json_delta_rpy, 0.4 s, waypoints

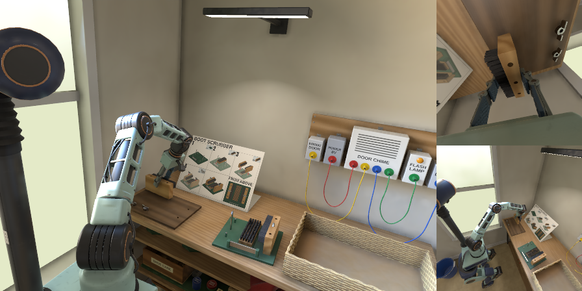R 641 253 871, 7 44 -90, -98 17 1, 53. Base. Camera -382 -436 1481, 88 35 -32, 39 -92 8

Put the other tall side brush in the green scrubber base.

{"arm": {"position": {"x": -22.0, "y": -87.7, "z": 62.4}, "rotation": {"roll": 0.0, "pitch": 0.0, "yaw": -21.1}, "grip": 0.31}, "base": {"forward": -0.1, "left": 0.0, "turn_left": 0.0}}
